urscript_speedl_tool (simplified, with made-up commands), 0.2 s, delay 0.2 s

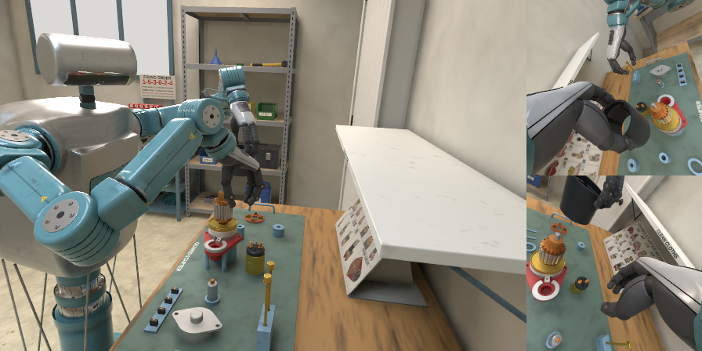R -39 280 704, 0 100 0, 81 0 59, 27, tips 15 26 124, 23 68 126, 7 68 125. L -50 215 925, 0 100 -1, -52 0 86, 68, tips 15 -5 125, 24 -88 125, 6 -88 125. Base. Camera 1327, 1 30 96, 100 -4 0

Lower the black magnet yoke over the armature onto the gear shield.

right: speedl(in_tool([0.000, 0.000, 0.000, 0.00, 0.00, 0.00]), a=5)
right: rq_move(181)
right: set_thumb([0.000, 0.000, 0.000])
right: set_index([0.000, 0.000, 0.000])
right: set_middle([0.000, 0.000, 0.000])
left: speedl(in_tool([0.101, -0.040, 0.148, 0.00, 0.00, 0.00]), a=5)
left: rq_move(113)
left: set_thumb([0.000, 0.000, 0.000])
left: set_index([0.000, 0.000, 0.000])
left: set_middle([0.000, 0.000, 0.000])
set_base([0.000, 0.000, 0.00])
